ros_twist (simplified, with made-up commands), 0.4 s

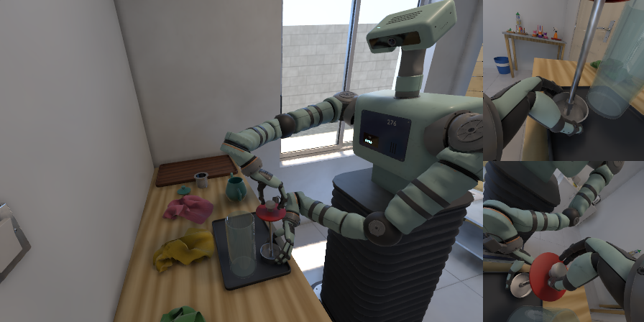R 493 47 216, 0 1 -100, -80 60 0, 38, tips 13 14 105, 17 65 106, 4 64 105. L 493 47 25, 81 9 -58, 10 -99 0, 63, tips 13 -3 105, 17 -78 105, 3 -79 105. Base. Camera 690 562 592, -20 -90 -39, -97 24 -6

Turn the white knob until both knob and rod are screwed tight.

right_twist: {linear: {x: 0.001, y: 0.000, z: 0.001}, angular: {x: 0.00, y: 0.00, z: 0.00}}
right_gripper: {position: 0.023}
right_thumb: {thumb_x: 0.000, thumb_y: 0.021, thumb_z: 0.000}
right_index: {index_x: 0.000, index_y: -0.025, index_z: 0.000}
right_middle: {middle_x: 0.000, middle_y: -0.018, middle_z: 0.000}
left_twist: {linear: {x: 0.000, y: 0.000, z: 0.000}, angular: {x: 0.00, y: 0.00, z: 0.00}}
left_gripper: {position: 0.049}
left_thumb: {thumb_x: 0.000, thumb_y: 0.000, thumb_z: 0.000}
left_index: {index_x: 0.000, index_y: 0.000, index_z: 0.000}
left_middle: {middle_x: 0.000, middle_y: 0.000, middle_z: 0.000}
cmd_vel: {linear: {x: 0.000, y: 0.000}, angular: {z: 0.000}}
